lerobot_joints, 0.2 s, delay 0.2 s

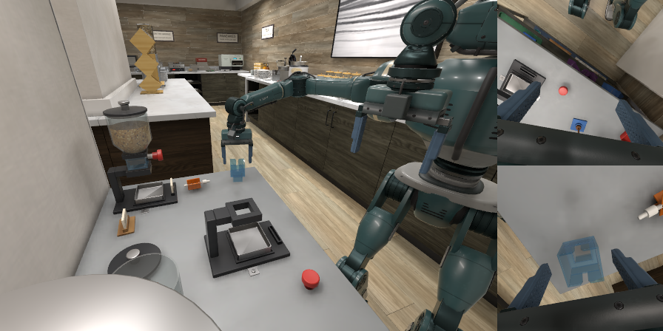R joints 87 88 -98 83 -89 80 -59, 370 -582 94, -1 0 -100, 81 -59 -1, 88. L joints 112 1 -90 81 -69 94 -100, 410 -74 295, 0 0 -100, 0 100 0, 110. Torso joints 348. Base. Camera 861 41 461, -59 -67 -44, -75 66 1
{"right_j1.pos": 87.5, "right_j2.pos": 88.1, "right_j3.pos": -98.4, "right_j4.pos": 83.5, "right_j5.pos": -88.7, "right_j6.pos": 79.7, "right_j7.pos": -58.7, "right_grip.pos": 80, "left_j1.pos": 111.5, "left_j2.pos": 1.5, "left_j3.pos": -90.2, "left_j4.pos": 80.6, "left_j5.pos": -68.8, "left_j6.pos": 93.8, "left_j7.pos": -100.1, "left_grip.pos": 100, "t1.pos": 347.6, "forward.pos": 0.0, "left.pos": 0.0, "turn_left.pos": 0.0}

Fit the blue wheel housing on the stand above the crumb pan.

{"right_j1.pos": 83.3, "right_j2.pos": 87.4, "right_j3.pos": -100.6, "right_j4.pos": 81.3, "right_j5.pos": -87.5, "right_j6.pos": 73.4, "right_j7.pos": -60.3, "right_grip.pos": 80, "left_j1.pos": 111.5, "left_j2.pos": 1.5, "left_j3.pos": -90.2, "left_j4.pos": 80.7, "left_j5.pos": -68.8, "left_j6.pos": 93.8, "left_j7.pos": -100.1, "left_grip.pos": 100, "t1.pos": 347.6, "forward.pos": 0.0, "left.pos": 0.0, "turn_left.pos": 0.0}
